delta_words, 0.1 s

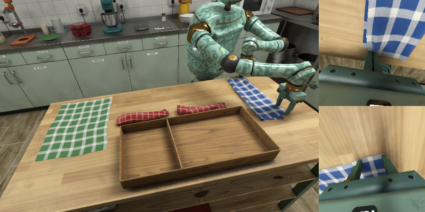R 601 592 661, 1 100 0, 17 0 -99, 56. L 514 592 999, 0 100 0, -99 0 -13, 2. Base. Camera 606, -4 63 77, 100 6 0

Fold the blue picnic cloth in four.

R down 5 tipaway 0 close 6 L down 3 tipaway 0 close 2 B500500500
